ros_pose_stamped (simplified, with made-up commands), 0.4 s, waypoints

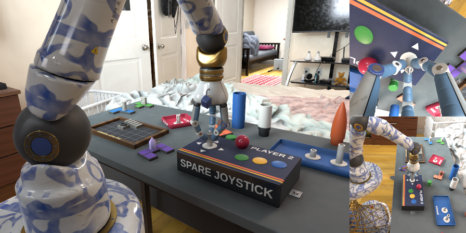R 407 -181 97, 0 1 -100, 43 90 1, 13, tips 0 -11 146, 13 8 146, -15 8 146. Base. Camera -249 -310 367, 90 31 -31, 32 -95 -4
pose: {position: {x: 0.4071, y: -0.1813, z: 0.0966}, orientation: {x: 0.222, y: 0.975, z: 0.005, w: 0.000}}
gripper: {position: 0.0125}
thumb: {thumb_x: 0.0000, thumb_y: -0.0112, thumb_z: 0.1457}
index: {index_x: 0.0127, index_y: 0.0075, index_z: 0.1462}
middle: {middle_x: -0.0147, middle_y: 0.0081, middle_z: 0.1461}
base: {forward: 0.0000, left: 0.0000, turn_left: 0.000}

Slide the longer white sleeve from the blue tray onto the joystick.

pose: {position: {x: 0.4071, y: -0.1836, z: 0.1211}, orientation: {x: 0.222, y: 0.975, z: 0.004, w: 0.000}}
gripper: {position: 0.0282}
thumb: {thumb_x: 0.0000, thumb_y: -0.0227, thumb_z: 0.1458}
index: {index_x: 0.0210, index_y: 0.0121, index_z: 0.1462}
middle: {middle_x: -0.0231, middle_y: 0.0130, middle_z: 0.1462}
base: {forward: 0.0000, left: 0.0002, turn_left: 0.000}
